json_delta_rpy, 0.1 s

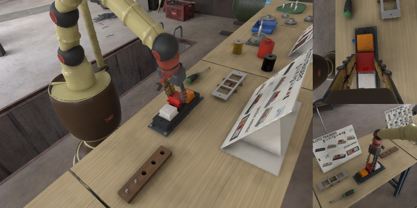R 625 92 97, -9 34 -94, 99 -2 -10, 52. Base. Camera 1005 -461 628, -51 56 -65, 78 62 -8

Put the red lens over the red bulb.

{"arm": {"position": {"x": -0.1, "y": 0.0, "z": -3.3}, "grip": 0.32}}
